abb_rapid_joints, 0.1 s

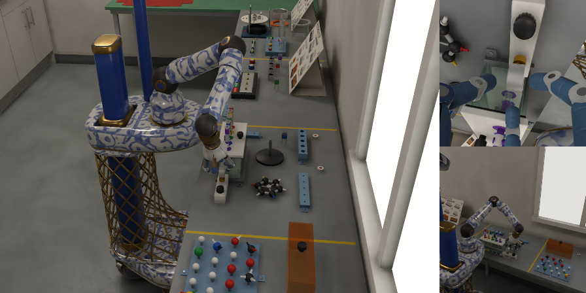R joints 10 56 -66 114 64 82 95, 312 -262 128, 13 39 -91, -92 40 3, 42, tips 0 -29 146, 26 14 146, -25 14 147. Torso joints 581. Base. Camera 508 -1701 1173, -11 83 -55, 99 13 -1
MoveAbsJ [9.7,56.0,-66.2,114.1,64.0,81.9,95.0], vmax, fine, tool0;
g_MoveTo 42.2;
Set_thumb [0.0,-29.0,146.4];
Set_index [25.6,14.3,146.1];
Set_middle [-25.0,14.4,146.7];
Set_torso [580.6];
Set_base [0.0,0.0,0.0];

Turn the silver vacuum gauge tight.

MoveAbsJ [11.1,53.2,-63.1,113.9,61.4,79.3,71.4], vmax, fine, tool0;
g_MoveTo 42.4;
Set_index [25.4,14.1,146.1];
Set_middle [-24.3,14.6,146.6];
Set_base [0.0,-0.1,0.0];
